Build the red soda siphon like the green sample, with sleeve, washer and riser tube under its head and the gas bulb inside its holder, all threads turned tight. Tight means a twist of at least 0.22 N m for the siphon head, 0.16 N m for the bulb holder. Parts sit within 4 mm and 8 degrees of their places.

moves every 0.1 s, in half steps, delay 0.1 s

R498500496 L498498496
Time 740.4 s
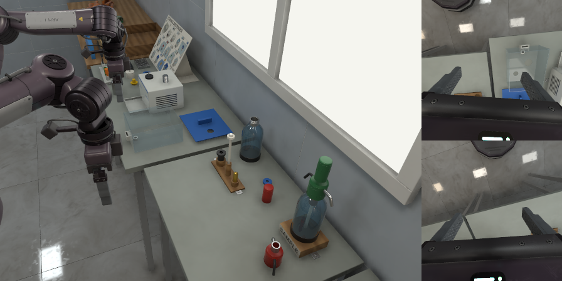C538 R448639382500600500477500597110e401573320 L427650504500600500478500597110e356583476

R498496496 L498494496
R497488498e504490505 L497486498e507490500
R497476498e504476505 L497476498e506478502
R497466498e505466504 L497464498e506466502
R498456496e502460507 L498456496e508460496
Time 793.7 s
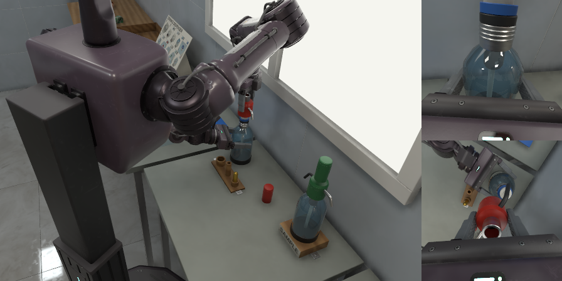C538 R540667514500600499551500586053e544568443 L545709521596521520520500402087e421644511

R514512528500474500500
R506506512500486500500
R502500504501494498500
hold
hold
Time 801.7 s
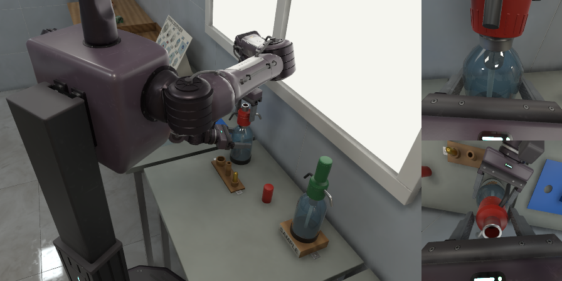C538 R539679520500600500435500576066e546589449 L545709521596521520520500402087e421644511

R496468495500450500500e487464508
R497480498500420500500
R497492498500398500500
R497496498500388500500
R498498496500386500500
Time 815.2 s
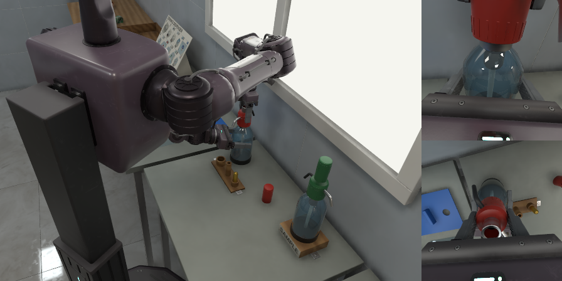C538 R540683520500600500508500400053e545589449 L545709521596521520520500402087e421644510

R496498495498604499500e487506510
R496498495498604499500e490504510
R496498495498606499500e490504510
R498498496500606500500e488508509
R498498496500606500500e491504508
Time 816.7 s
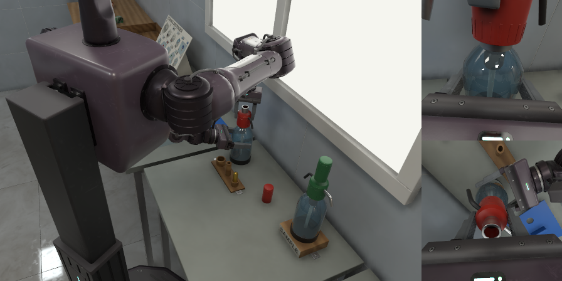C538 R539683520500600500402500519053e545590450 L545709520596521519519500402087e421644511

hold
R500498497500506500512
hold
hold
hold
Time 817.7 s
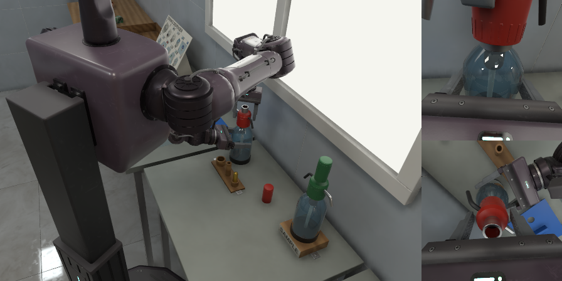C538 R539682520500600499402500521065e545589449 L544709521595521522522501403087e421645510

R500442497e490456503
R498428493500500500495e490436497
R493434472500496500500e506442479
R488458446500492500488e521456466
R485502426500488500500e534480455 L500496497
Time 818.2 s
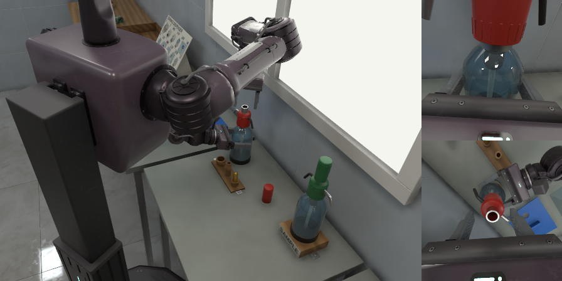C538 R538667515500600500402500519060e548575443 L544709521595520522522500403087e421645510

R482540414500486500487e539504452 L500496497500502500500
R482560411500486500500
R484564415500486500495
R483570422499488502500
R483578430499488502500
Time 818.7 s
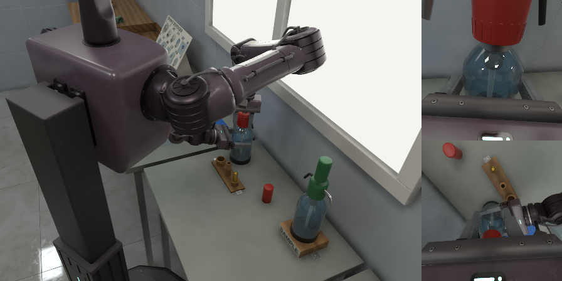C538 R534683492500600500400500506042e558580430 L545709521596521521521500402087e421645510

R484584438500486500500e515536484
R485586446502486501500
R489580459500488500500e510554493
R491568468500490500500e506556495
R494550478500494500500
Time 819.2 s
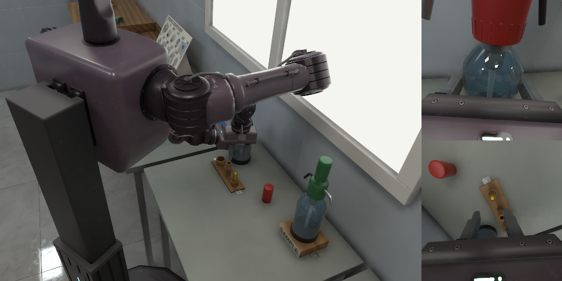C538 R532705479499600500400499494042e561592427 L545709521596521521521500402087e421644510

R496530485500496500500
R496510495
hold
hold
hold
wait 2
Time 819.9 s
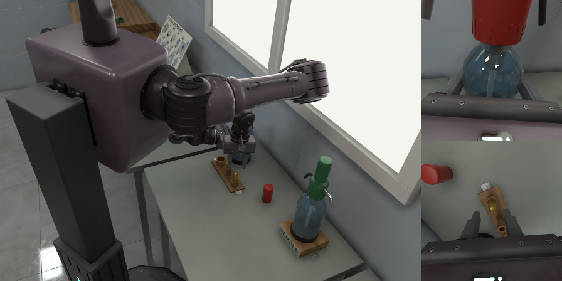C538 R531710477499600500400499492042e562595426 L545709521596521521521500402087e421645510

R497498500
hold
hold
R498498499
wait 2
R498508499
R498520499e498524503
R497530498e498538499
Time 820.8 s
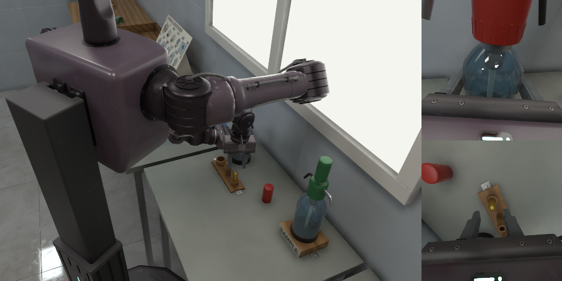C538 R531711478499600500400499492042e561597427 L545709521596521521521500402087e421645510

R497538498501500498500
R497542498
R497542498
R497532500
R497520500
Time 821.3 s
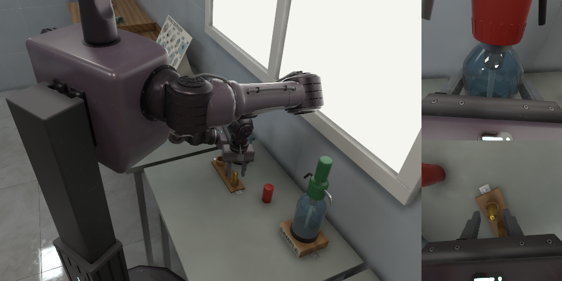C538 R531722478500600500400500492042e560605428 L545709521596521521521500402087e421645510

R497508498
hold
hold
R498498499500500500466
hold
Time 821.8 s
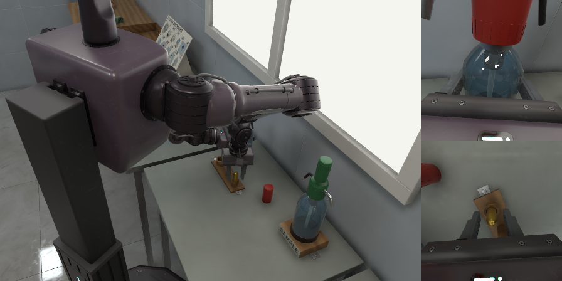C538 R531724478500600500400500492042e560606428 L545709521596521521521500402087e421645510

hold
hold
hold
hold
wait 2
R498484499
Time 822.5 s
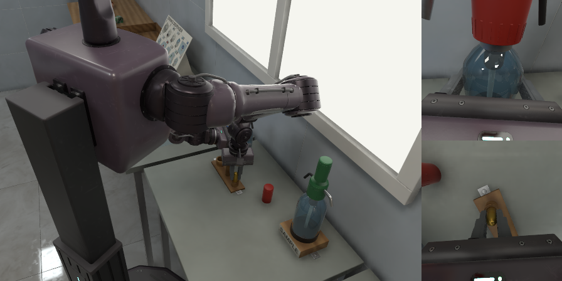C538 R531724478500600500400500492016e560606428 L545709521596521521521500402087e421645510

R498468499
R498448499500494500500
R497432500500486500500e508458493
R500416510500476500500e504444501
R503408520500468500500
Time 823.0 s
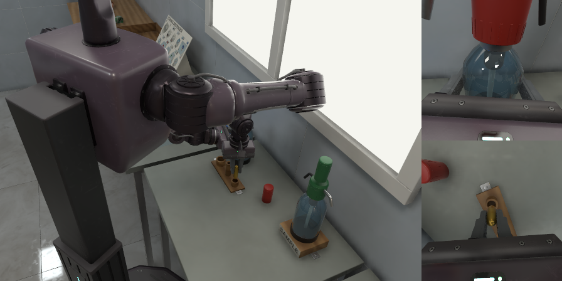C538 R531711479500600501401500485016e562596426 L545709521596521521521500402087e421644510

R506408532498464499500
R506410542498464499500
R508414546500466500500
R508416549500466500500e482450524
R508416549500464500500
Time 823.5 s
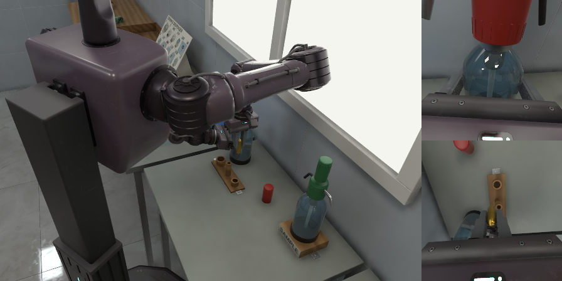C538 R533687489500600500412500453016e559582429 L545709521596521521521500402087e421645510

R508416549500464500500
R507418550500464500500
R509418552501466498500
R511422556501466498500
R511432561500466500500e452464547
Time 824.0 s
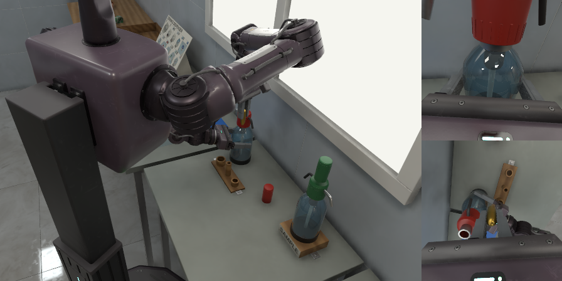C538 R536665504500600500432500427016e552571435 L545709521596521521521500402087e421645510

R510452563500468500500
R510472560501474498500
R507492543501482498500
R504504525500488500500
R503506510
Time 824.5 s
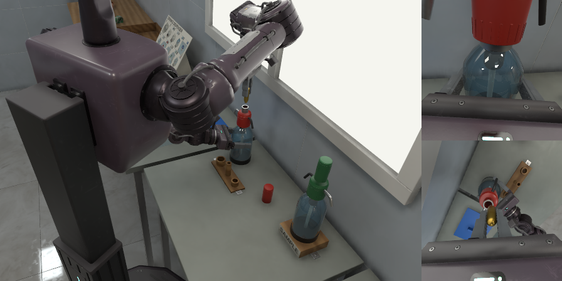C538 R539656519500600500452500412016e542568446 L545709521596521521521500402087e421645510

R499500502501498498500
hold
R498498496
hold
hold
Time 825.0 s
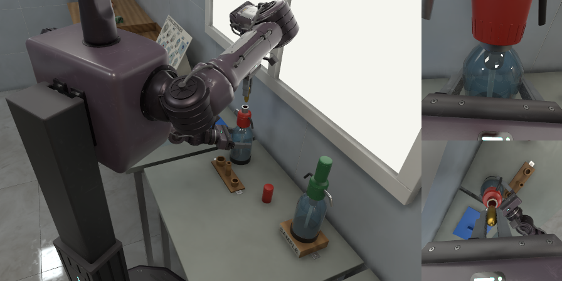C538 R539657520500600500454500411016e541568447 L545709521596521521521500402087e421645510

R498500496
R499500494
R499500494
hold
hold
R495510496
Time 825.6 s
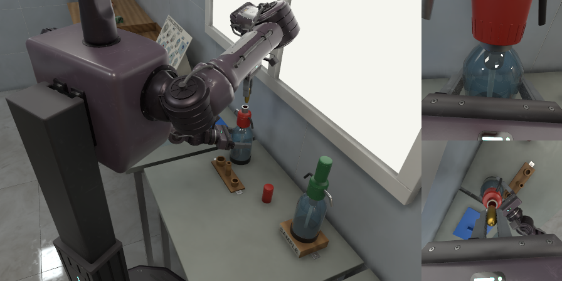C538 R540657520500600500453500411016e542568446 L545709521596521521521500402087e421645510

R492524497
R492534497
R495536496
R498530496
R498520496500500500513
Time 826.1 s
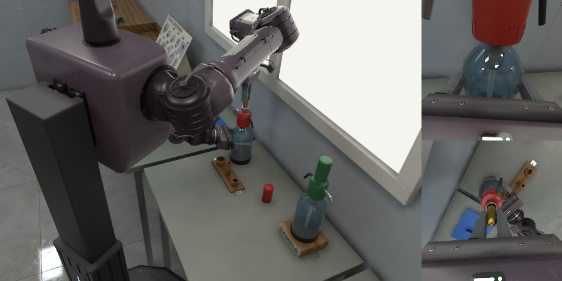C538 R539665520500600500454500411016e543573448 L545709521596521521521500402087e421645510

R498510496
hold
hold
hold
hold
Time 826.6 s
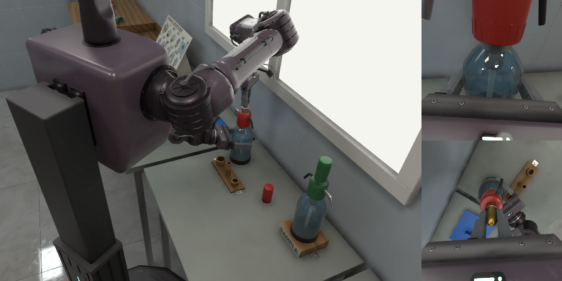C538 R539667520500600500454500411029e543574448 L545709521596521521521500402087e421645510

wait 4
R498496499
hold
hold
hold
R498484496
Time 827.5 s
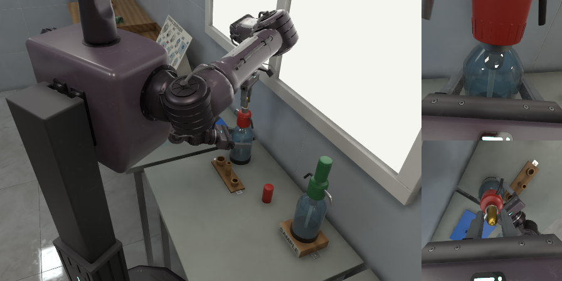C538 R539667520500600500454500411029e543574448 L545709521596521521521500402087e421645510

R498466496
R496444495502498501500
R493432490502492501506e492462491
R486444459500480500500
R474468428500470500510
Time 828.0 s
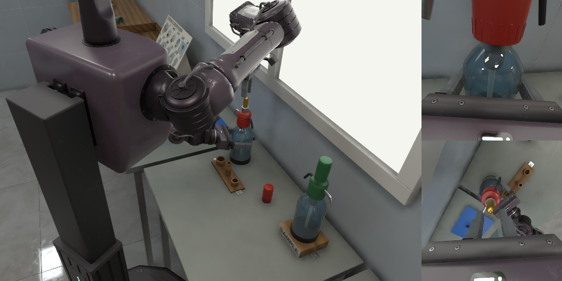C538 R538654516500600500460500408029e544565443 L545709521596521521521500402087e421645510

R476498409500464500500
R484520405500464500505
R498542413499464502500
R512558424499464502505e530514457
R523570432498464499500
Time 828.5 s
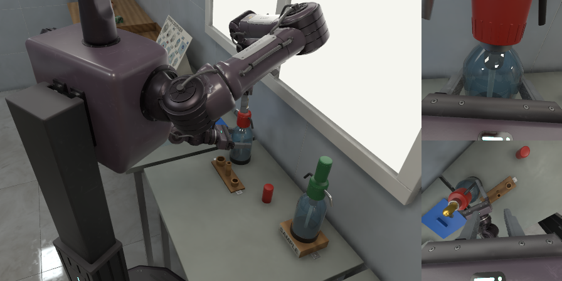C538 R536662493499600500493500400049e555564426 L545709521596521521521500402087e421645510

R529572439500464500505e530536467
R532574444500464500500e537558465
R535576447500464500500e533562467
R535576447501464498500e525558466
R534574448501464498500e521552466
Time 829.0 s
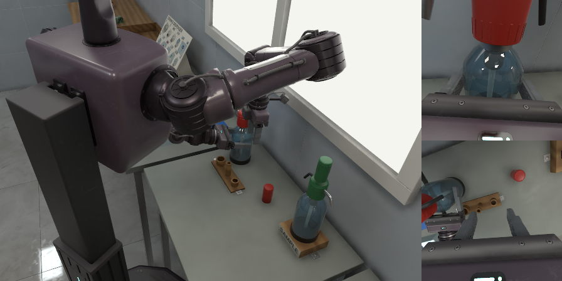C538 R546682478499600500528500404054e564578415 L545709521595521521521500402087e421644510

R536574449500464500500e518554466
R536574449500464500503e516558462
R535574451501466498500e513564460
R532570454501468498500e508556466
R527558460500472500500
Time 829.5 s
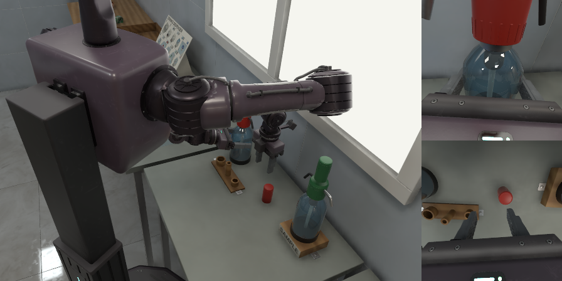C538 R556703465500600500557500418054e568593404 L545709521595521521521500402087e421645511

R520542470500478500503
R512526481501486498500e500520490
R506512489501494498500e500518490
R500504493500498500500e500512497
hold
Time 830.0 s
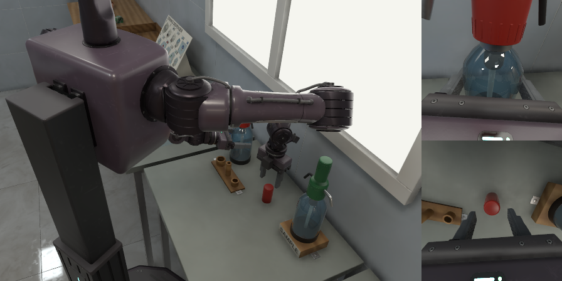C538 R560711460500600500566500425057e568597400 L545709521596521521521500402087e421645510

hold
hold
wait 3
R497498500
R496498502
hold
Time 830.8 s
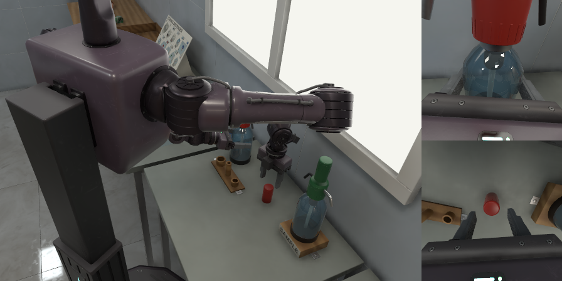C538 R560711461499600500566500425057e568598400 L545709521596521521521500402087e421645510

hold
hold
R497512498
R497530498
R497544498
R497550500
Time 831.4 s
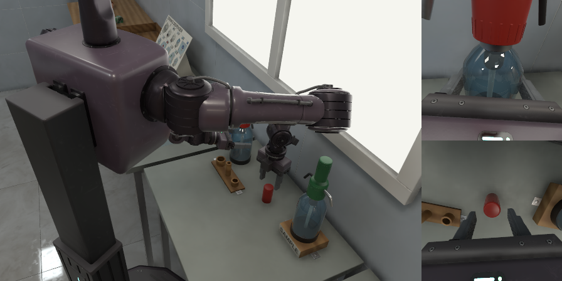C538 R560715461499600500566500425057e568601403 L545709521596521521521500402087e421645510

R497544498
R497532498
R497516498
hold
hold
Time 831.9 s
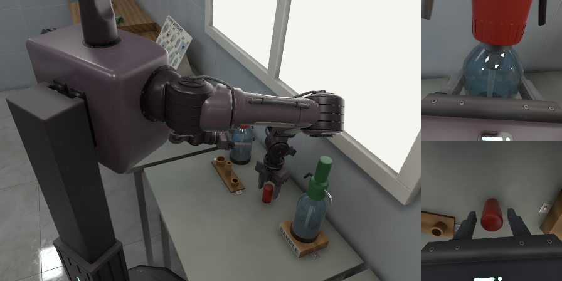C538 R560724460499600500566500425057e567605405 L545709521596521521521500402087e421645510

R498496499501500498467
hold
hold
hold
hold
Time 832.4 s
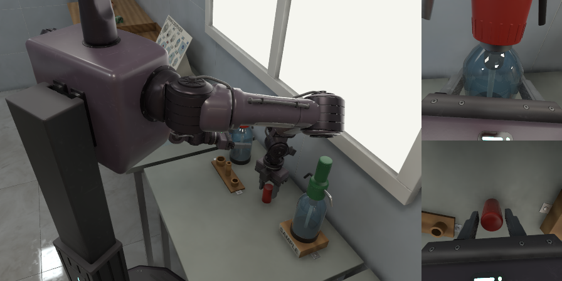C538 R560724460500600501566500425035e567604405 L545709521596521521521500402087e421645510

hold
hold
hold
R497484500500498500500
R497468500500496500500
R496450502500488500500
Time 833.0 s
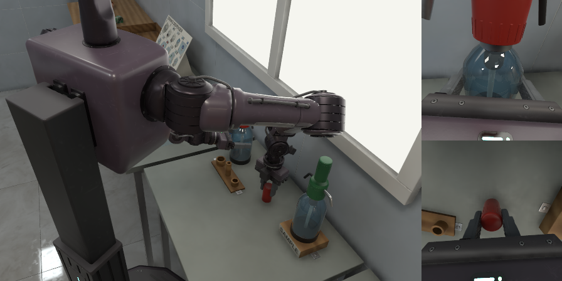C538 R560721461500600501568501426035e567603404 L545709521596521521521500402087e421645510

R496438505498478499500e503468500
R492426517500470500500e502458507
R488420526500466500500e502460514
R485422536500464500500
R482426544499464502500
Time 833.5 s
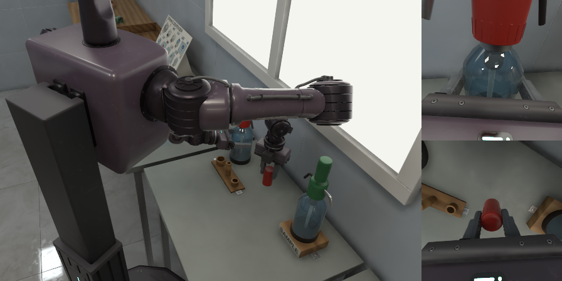C538 R558702466500600501585501448035e568593404 L545709521596521521521500402087e421645510

R481428546497464500500
R481428548500464500500
R481428548500464500500
R481428548500464500500
R481428548500464500500
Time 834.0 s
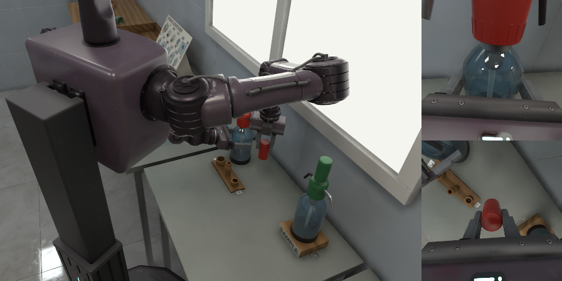C538 R553682480500600500598500480035e566584413 L545709521596521521521500402087e421645510

R479428547500464500500
R479428547500464500500e479458542
R481430548500464500500e473454545
R481430548500464500500e467446547
R481430548500466500500e462448547
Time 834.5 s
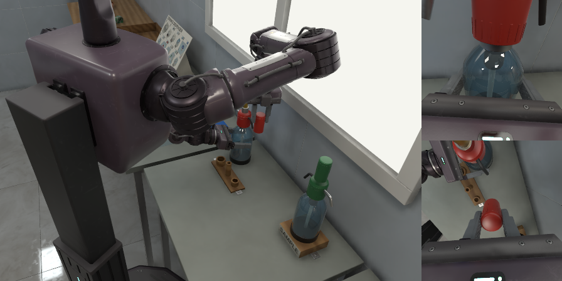C538 R548663493499600500599501515035e559571423 L545709521596521521521500402087e421645510

R479432552501466498500
R476436555500464500500e453460552
R476444562500464500500e443458559
R475452566500466500500e440470563
R476468562500470500500e445488559
